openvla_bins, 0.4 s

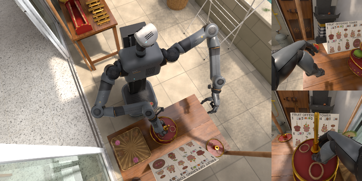R 215 277 1090, 58 26 77, 9 92 -38, 27, tips 17 26 123, 26 70 125, 6 68 124, -14 43 57. L 537 129 1129, -47 58 67, -51 -79 34, 66, tips 17 -5 124, 27 -88 125, 6 -88 125, -13 -40 66. Base. Camera 1335, -3 -37 -93

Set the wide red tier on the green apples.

129 129 129 128 128 128 82 127 112 132 129 138 130 128 137 131 128 128 128 128 128 128 128 128 128 176 128 128 128 128 128 128 128 128 128 128 128 128 128 128 128
